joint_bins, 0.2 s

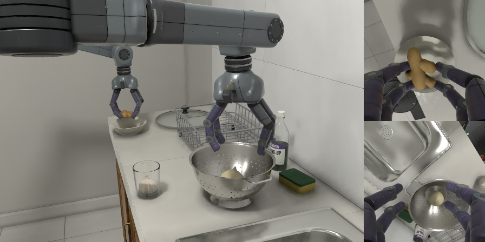R joints 93 33 -102 55 -82 80 61, 766 -211 218, 5 1 -100, -77 64 -3, 88, tips 22 -54 176, 22 53 176, -22 53 176, -22 -53 176. L joints 78 73 -97 68 -86 72 -26, 593 570 87, 0 0 -100, 94 -34 0, 48, tips 22 30 176, 22 -36 176, -22 -27 176, -22 30 176. Torso joints 744. Camera 425 -915 535, 26 91 -32, 96 -28 -3

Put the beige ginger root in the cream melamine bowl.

128 127 128 127 128 128 128 148 128 128 128 128 128 128 128 128 128 128 128 128 122 124 127 123 130 121 127 56 128 128 128 128 128 128 128 128 128 128 128 128 128
